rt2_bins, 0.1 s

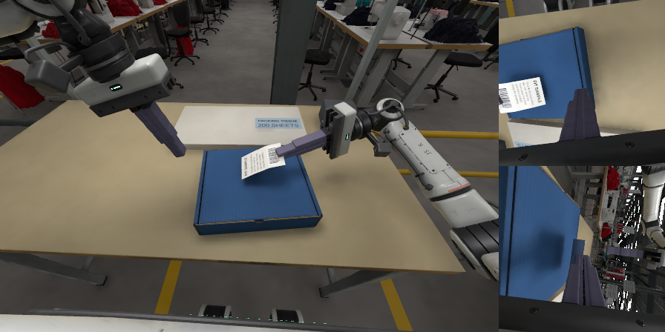R 457 -59 958, -29 92 -25, -2 26 97, 0. L 417 170 997, 3 -26 -97, -10 96 -26, 0. Base. Head 3 49. Camera 148 4 1258, 66 3 -75, 5 -100 0

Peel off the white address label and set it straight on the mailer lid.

0 125 133 126 128 128 130 255 128 128 128 128 128 128 254 128 128 128 128 128
